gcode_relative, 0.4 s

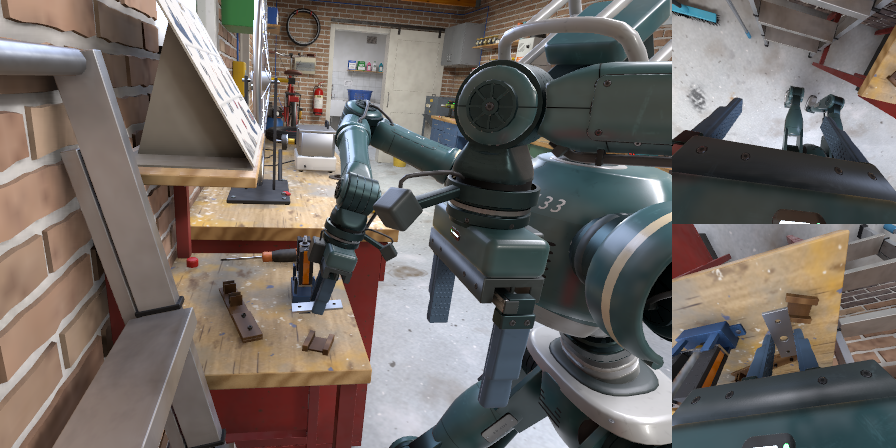R 410 -93 72, 26 -3 -96, 0 100 -3, 28. L 320 266 227, 0 0 -100, 0 -100 0, 110. Base. Camera 491 575 444, -15 -94 -32, -99 13 6

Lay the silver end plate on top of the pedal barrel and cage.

T1 G91 G1 X5.8 Y-44.7 Z46.3 A0.9 B3.4 C27.7 S23.5
